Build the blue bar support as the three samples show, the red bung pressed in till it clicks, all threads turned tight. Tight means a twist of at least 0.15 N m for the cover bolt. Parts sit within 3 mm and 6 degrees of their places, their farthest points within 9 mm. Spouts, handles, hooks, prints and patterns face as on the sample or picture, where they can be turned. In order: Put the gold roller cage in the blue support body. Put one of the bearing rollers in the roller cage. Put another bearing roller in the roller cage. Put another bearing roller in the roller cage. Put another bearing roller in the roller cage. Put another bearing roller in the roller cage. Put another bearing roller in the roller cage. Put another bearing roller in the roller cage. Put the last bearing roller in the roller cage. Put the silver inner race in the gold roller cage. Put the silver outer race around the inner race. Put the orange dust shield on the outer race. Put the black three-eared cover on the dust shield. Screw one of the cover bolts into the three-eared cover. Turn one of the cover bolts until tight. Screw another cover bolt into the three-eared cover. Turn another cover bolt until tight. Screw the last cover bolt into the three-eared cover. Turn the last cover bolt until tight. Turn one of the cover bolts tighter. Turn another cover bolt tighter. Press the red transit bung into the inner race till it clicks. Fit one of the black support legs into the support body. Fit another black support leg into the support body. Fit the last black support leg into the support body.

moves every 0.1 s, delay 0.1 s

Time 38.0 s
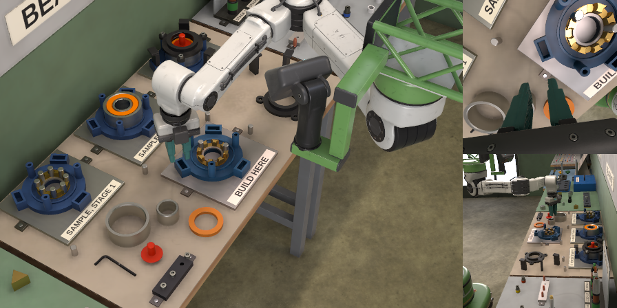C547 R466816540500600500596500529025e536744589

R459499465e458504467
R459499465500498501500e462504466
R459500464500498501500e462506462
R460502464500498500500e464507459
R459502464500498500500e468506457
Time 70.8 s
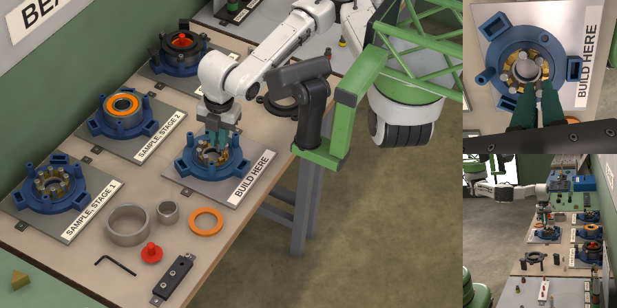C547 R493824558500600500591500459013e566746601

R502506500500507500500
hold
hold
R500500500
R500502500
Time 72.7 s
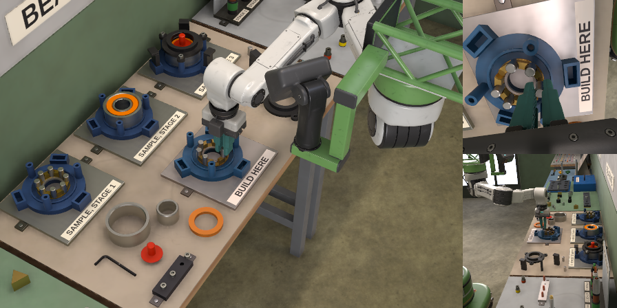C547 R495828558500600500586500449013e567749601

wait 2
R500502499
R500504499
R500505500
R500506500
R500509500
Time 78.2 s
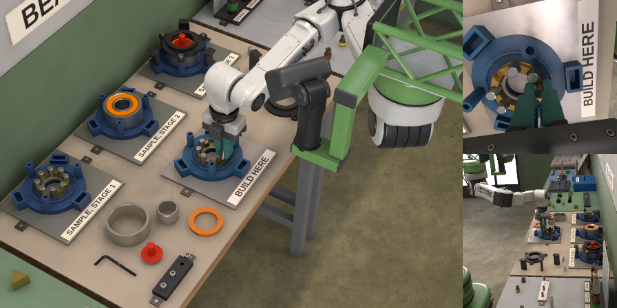C547 R495831558500600501586501449013e567752601

R500500500505500497500
R500500500506500497500
R500501500506500497500
R500501500505500496500
R501501500505500497500
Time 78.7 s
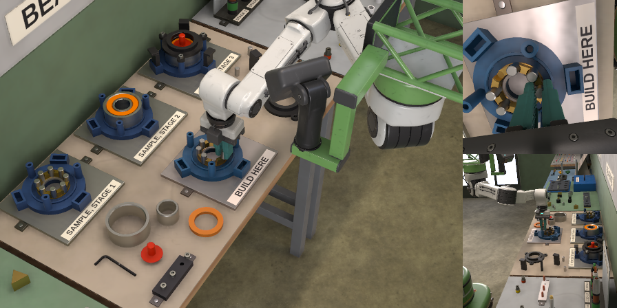C547 R495832558505599510586501448013e560750600

R501502500504500498500
R500502500503500498500
R500501500501500499500
hold
hold
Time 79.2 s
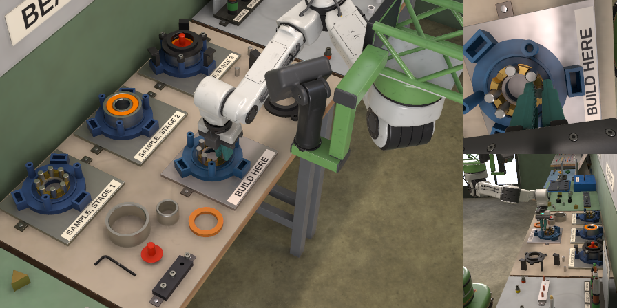C547 R495833558509598516586500448013e556749598

hold
hold
hold
R500501499
hold
hold
R500501500
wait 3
R501500501
hold
R501500502
hold
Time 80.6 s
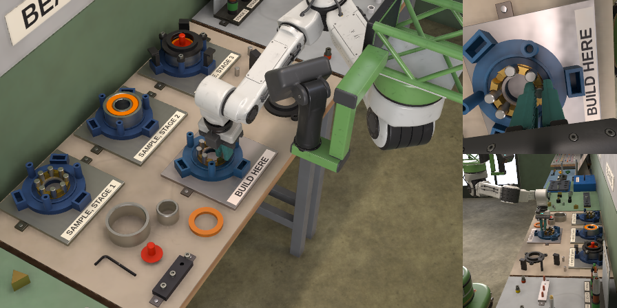C547 R495833558509598516586501449013e556749598

hold
hold
R500500500500500500510
R500500500500500500507
hold
hold
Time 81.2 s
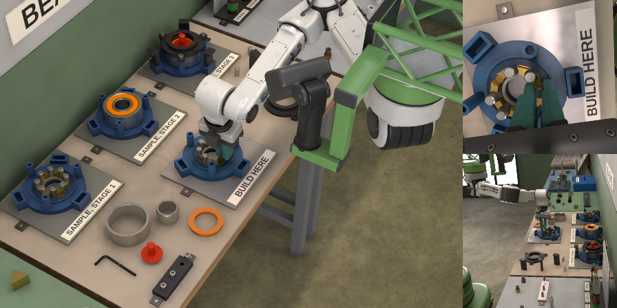C547 R496833559509598516586500449013e556749599

hold
hold
hold
hold
hold
hold
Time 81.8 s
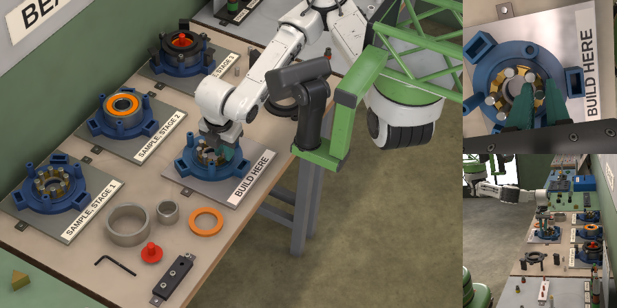C547 R496833559509598516586500449020e556749599

hold
R501495500
R501489501
R501480505500501500500
R501473512500502500500e512479503
R503473526499504501500e523478505
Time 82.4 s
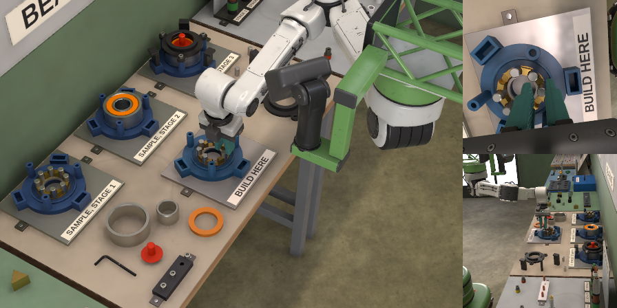C547 R496827560509598516585501448020e558747599

R504477539498505501505e531484506
R506482547497506501500e534490505
R505483549497507501500e533491504
R506487551498507502500e527494502
R505490551498506502500e525498502
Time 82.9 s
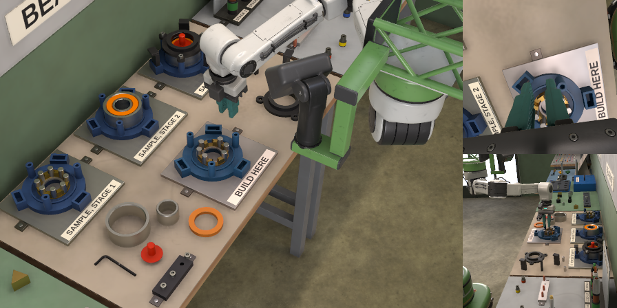C547 R498816582508599510579500439021e572738601

R505491551498506502500e520499501
R505492551498507502500e516501501
R506493552499507502500e512500500
R506494552499507502500
R506496552498506502500
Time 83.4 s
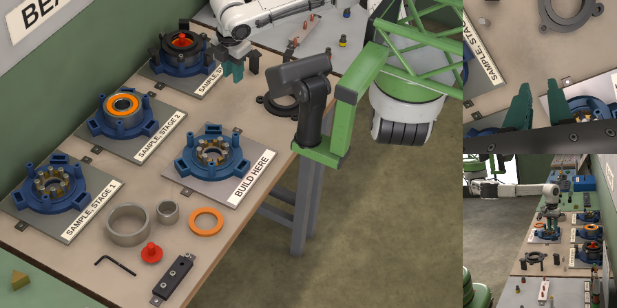C547 R501812607506600506572500431025e583738601

R505497552498506502500
R505501551499507502500e496506501
R504503550499507502500
R504506543499506502500
R503510534499506502500
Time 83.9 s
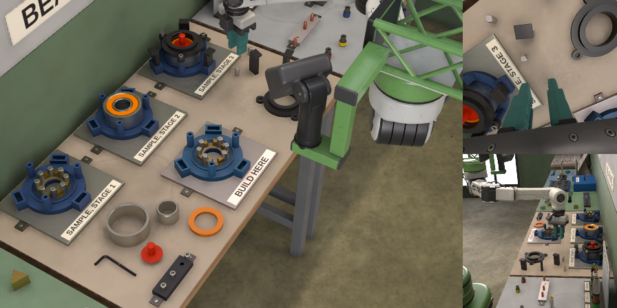C547 R504812637502600502562500422025e582742602

R501511521499506502500
R500510510499505502500
R500505503
hold
hold
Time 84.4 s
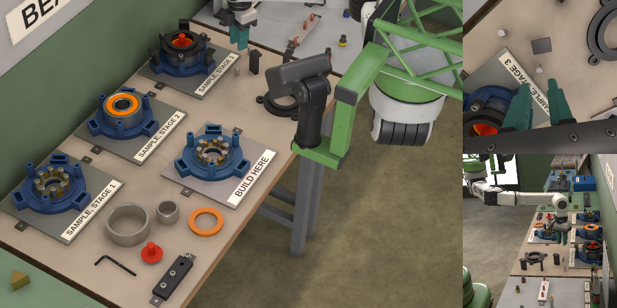C547 R505816645499600500556500417025e579747602

R500504500
R500509500
R499517500e497505500
R498524500
R498530500
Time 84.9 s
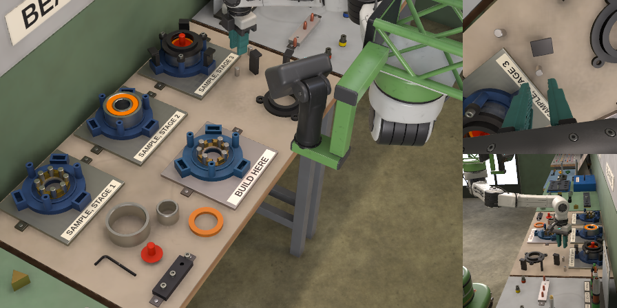C547 R505822645500600500556500417025e579749602

R499533500
R500531501501500499500
R500527500501500499485
R499519500500500500500
R500512500
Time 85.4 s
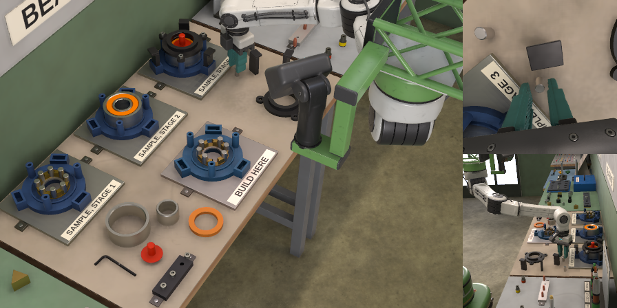C547 R504836645501600500556500417025e576758602

R500505500
hold
hold
R500502500500500500496
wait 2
R501497499e500494501
R501490499
R500476500
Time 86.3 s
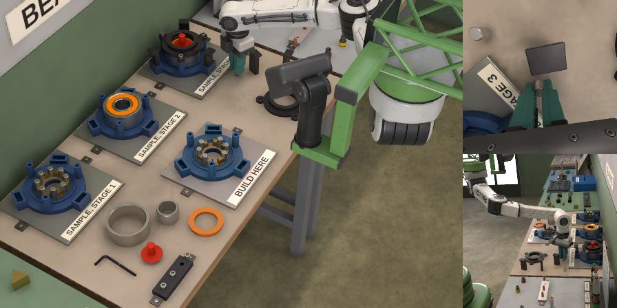C547 R504839645500600500556500417013e576760602

R500465500
R500458500
R500454499500501500500e504472500
R499452494500502500500e505469499
R498453486500504500500e505471499
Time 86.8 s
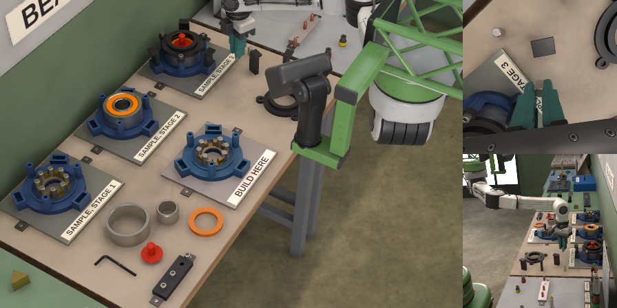C547 R504821645500600500556500417013e578749602

R495468469500505500500e511478498
R493484454500505500500e511486499
R492496446499505500500e510491499
R492500445499505500500e506493499
R492503445499505500500e503494499
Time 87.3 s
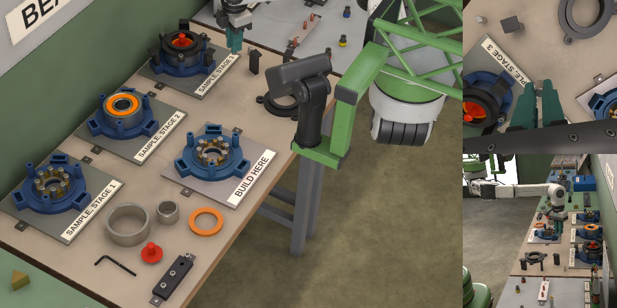C547 R501807627500600501548501413013e583739602

R492505444499505500500e498498500
R492506445499505500500e494499500
R491508445500504500500e491500500
R492509446500504500500e486499499
R492510446499505500500e483500499
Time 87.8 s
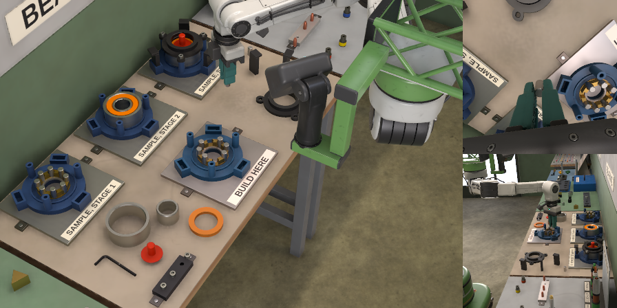C547 R497810598500600501540501409013e582737601

R492512446499505500500
R492513447500505500500
R492515448500505500500
R493517450499505500500
R494519456499505500500e474512497
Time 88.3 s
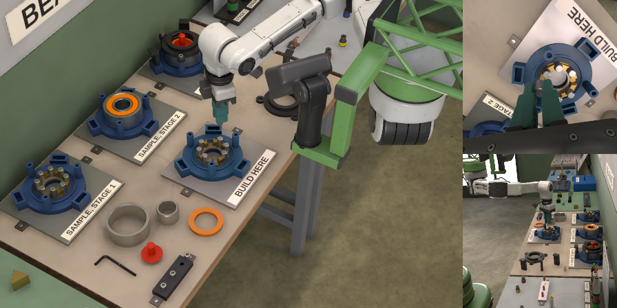C547 R493815573500600501533501406013e570740601

R495519465500505501500e478511497
R497516478500504501500
R499512490500503500500
R500506497
R500502499
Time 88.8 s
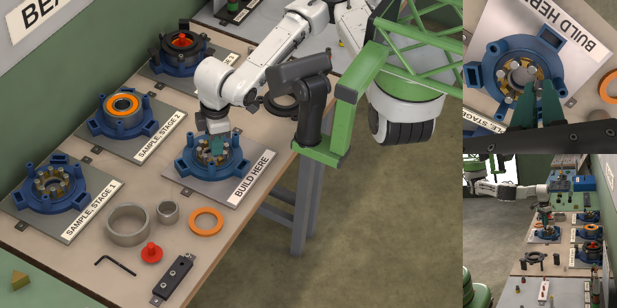C547 R490825554500600500524500403013e560746600

R500500500
hold
hold
hold
R500499501
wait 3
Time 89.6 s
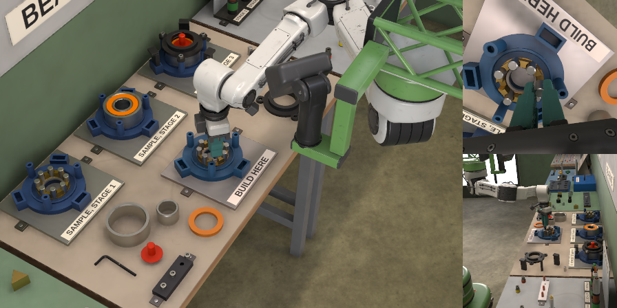C547 R490826554500600500524500403013e560746599

R500500500
R500503500
R500505499
R500506499
R500505500
R500505500
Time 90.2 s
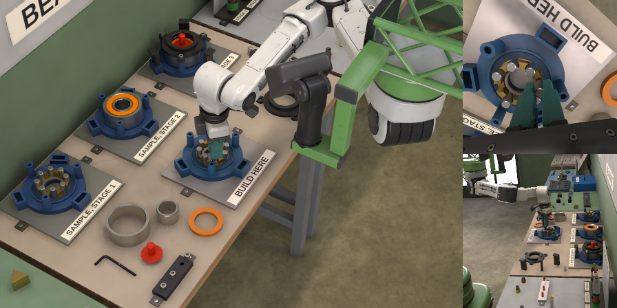C547 R490828554500600500524500403013e560747599

R500505500
R500506500
R500506500
R500505500
R500504500
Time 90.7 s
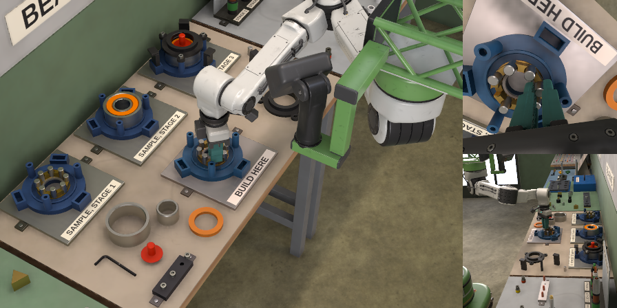C547 R490831554500600500524500403013e559750599

R500503500
hold
hold
R501500500500500500510
R501500500500500500507
hold
R500500500
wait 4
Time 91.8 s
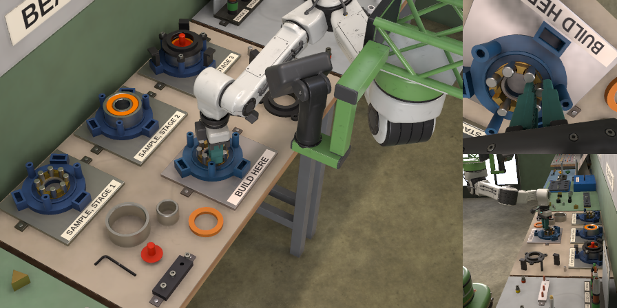C547 R490832554500600500524500403016e559751599

hold
hold
R500495500
R500488501
R501477504e506482501
R503471511500500500505e512477502
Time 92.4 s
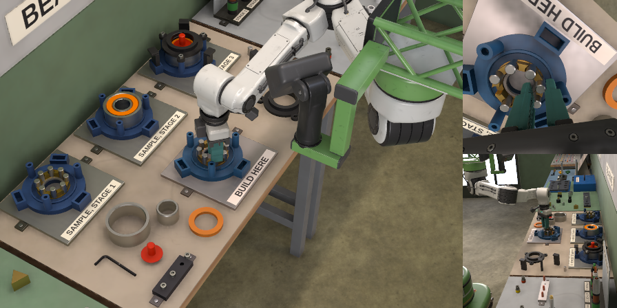C547 R490830554500600500524500403020e560749600

R506472526e521479503
R508477542e529482504
R510483550e533488504
R511486553e532492503
R512489553e529494502
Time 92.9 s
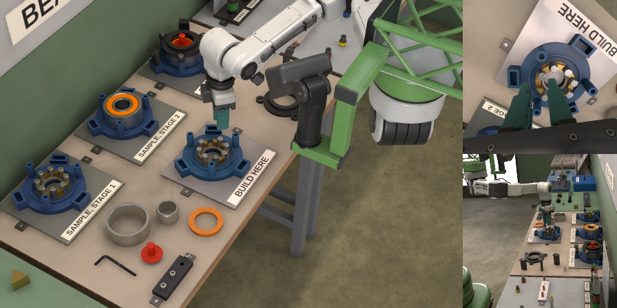C547 R493817570500600500524500403025e572740601

R511491553e524495501
R511492554e519496500
R511493554e517499500
R511494554e514501500
R511495554e510502500
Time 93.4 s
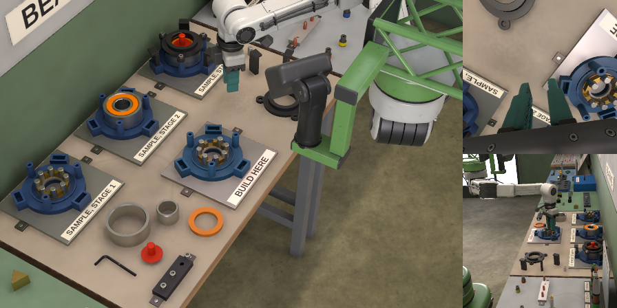C547 R499813599500600500524500403025e584738601

R512495554e507502500
R511496553e504502500
R511497554e498505501
R511498554e495507501
R511499554e491507501
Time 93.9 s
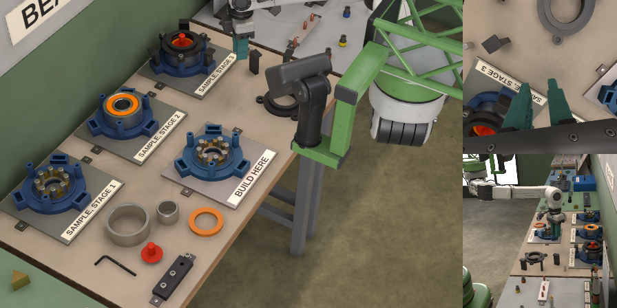C547 R506810628500600500524500403025e587739602

R511500553e487508501
R511502554e481511501
R510505553e475513500
R509507546e473512499
R507510537e471512498
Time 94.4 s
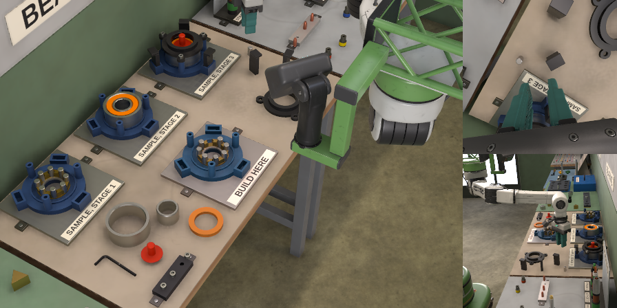C547 R512812659500600499524499403025e578745602

R504510524
R502510512
R501506505
hold
hold
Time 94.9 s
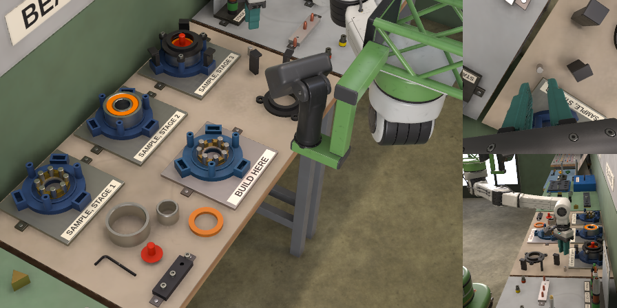C547 R515816668500600500524500403025e569750601

hold
R500502500
R499506500
R499512499
R499517499
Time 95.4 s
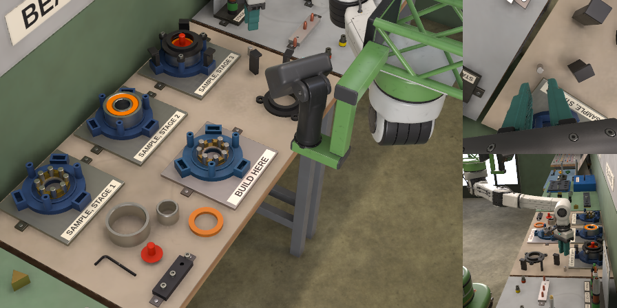C547 R514818668500600500524500403025e568750601

R500523500
R500527500
R500529500
R500528500
R499524500
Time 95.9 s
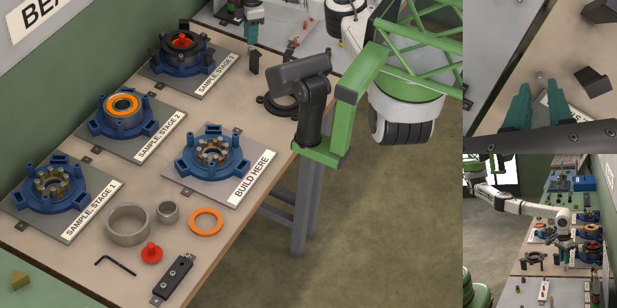C547 R514831668500600500524500403025e567758601

R500520500500500500485
R500513500e495505499
R500509500
hold
hold
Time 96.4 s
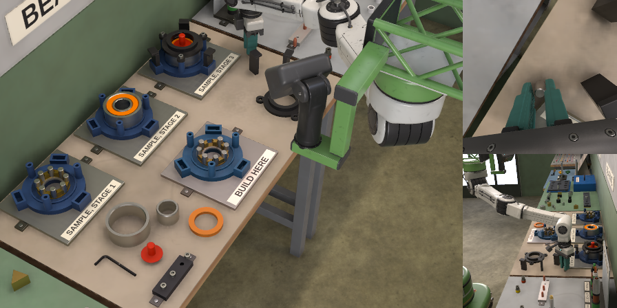C547 R514839668500600500524500403019e564763600

hold
hold
R500500500500500500496
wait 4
R500500499
hold
hold
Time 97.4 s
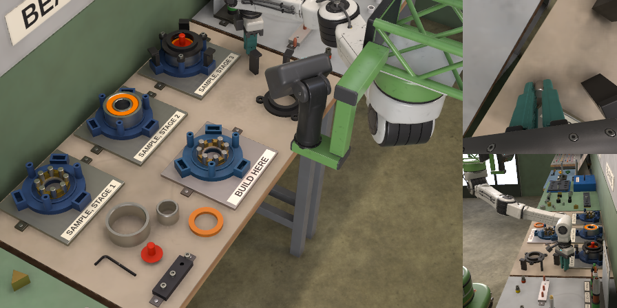C547 R514840668500600500524500403013e563763600

hold
R500495500
R500487499
R501474500
R501463500
R501453500e508471503
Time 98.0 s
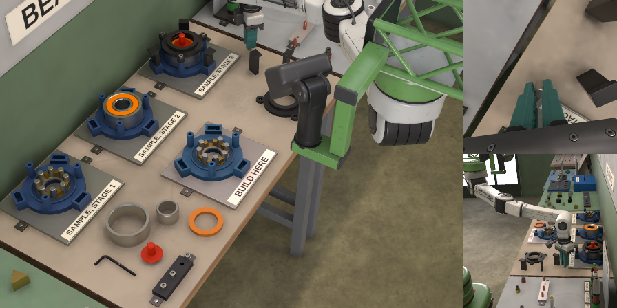C547 R514832668500600500524500403013e566760600

R499450497
R496454484
R491464468
R488475455e529478501
R486487447e524480500
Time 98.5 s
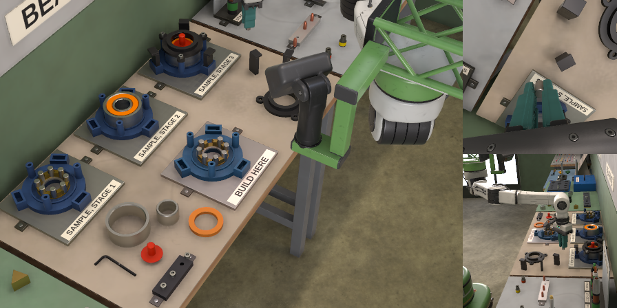C547 R511810659500600501524501403013e574746602

R485495444e519486499
R484498443e513491499
R484501443e508493499
R484503444e503494499
R484506444e499496499
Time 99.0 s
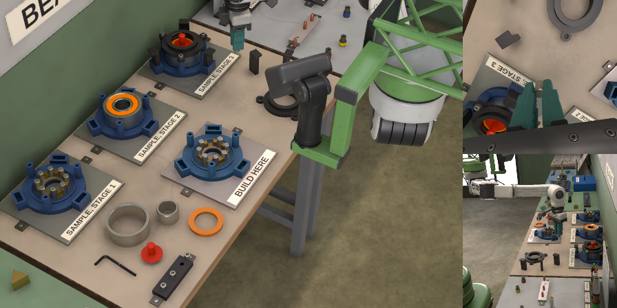C547 R504807633500600501524501403013e584738601

R483507444e493499500
R484508444e491500500
R485509444e487501500
R485512445e485504500
R484513446e479504499
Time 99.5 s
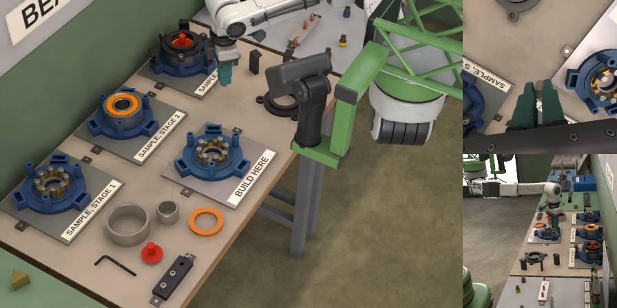C547 R494812600500600500524500403013e580737601

R485517447e477508499
R486519449e474510498
R488522457
R491523466
R494520479
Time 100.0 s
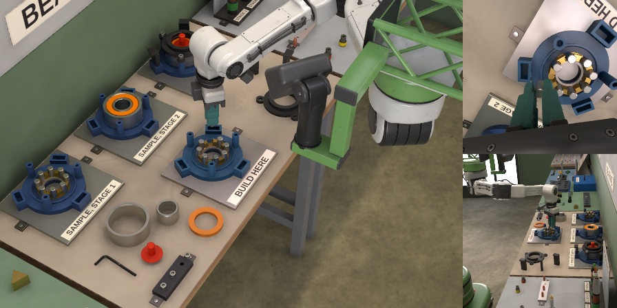C547 R487822575501600500524500403013e567742601

R497515490
R499507498
R500502500
hold
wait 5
R500500500
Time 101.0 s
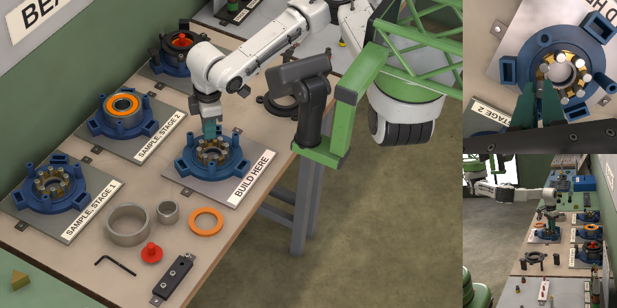C547 R486828571500600500524500403013e563747600

R500502500
R501505500
R500506500
R500505500
R500505499
R500506499
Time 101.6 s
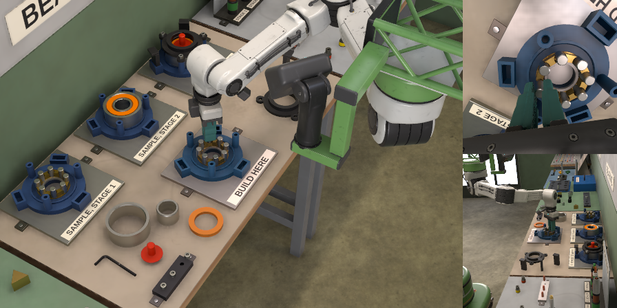C547 R486830571500600500524500403013e563748600

R500506500
R500505500
R500503500e501499501
R500501500e501497501
hold
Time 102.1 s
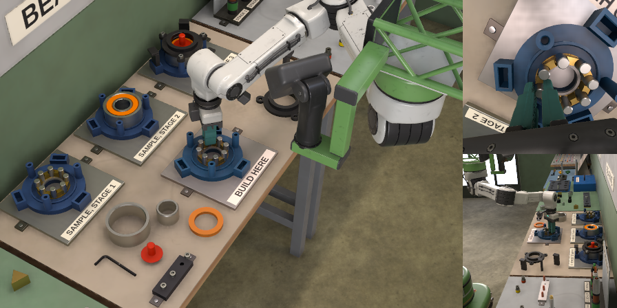C547 R486833571500600500524500403013e563750600

hold
R500500500500500500510
R500500500500500500507
hold
hold
hold
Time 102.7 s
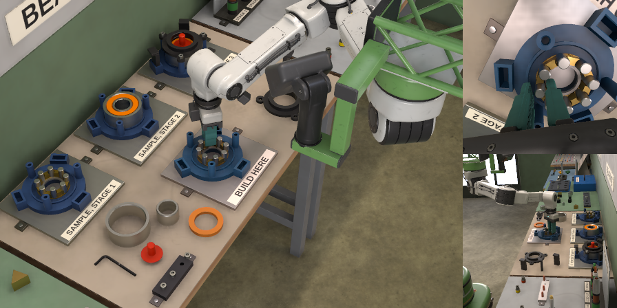C547 R486833571500600500524500403020e563750600

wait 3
R500494500
R500488499
R498478494
R494473486500500500540
R487475470500500500540e480484494
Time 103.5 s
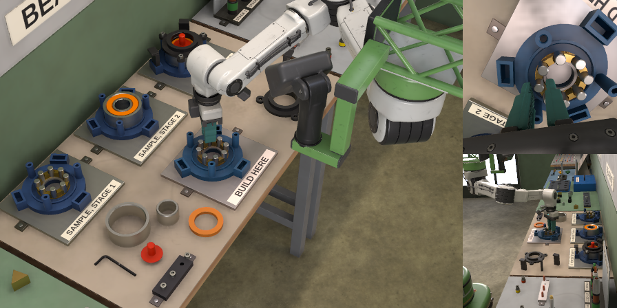C547 R485828570500600500524500403020e563747600

R482482457500500500540
R478490451500500500540
R478495450500500500540
R478500449500500500532e457502481
R477503448e455503477
